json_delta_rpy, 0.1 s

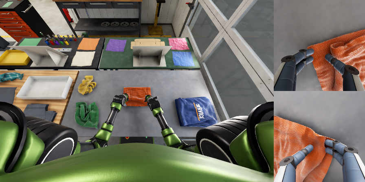R 464 -112 824, 24 0 -97, -90 -38 -22, 31, tips 0 -25 146, 12 23 147, -12 23 146. L 448 113 829, 0 0 -100, 93 -35 0, 29, tips 0 24 145, 12 -23 147, -12 -23 147. Base. Head 0 62. Camera 97 0 1747, 47 0 -88, 0 -100 0

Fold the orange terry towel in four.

{"right": {"position": {"x": -3.8, "y": -1.3, "z": -0.2}, "grip": 0.26, "middle": {"middle_x": 0.0, "middle_y": 1.5, "middle_z": -0.1}}, "left": {"grip": 0.24}}
